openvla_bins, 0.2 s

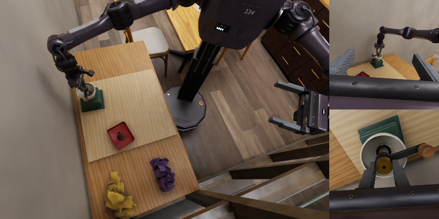R -455 -127 920, -11 39 91, 2 92 -40, 30. L 324 -22 474, -93 -34 11, 36 -87 34, 110. Base. Camera 1852, 11 -39 -91

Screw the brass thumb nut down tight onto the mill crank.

128 128 128 121 152 183 96 128 128 128 128 128 128 255 128 128 128
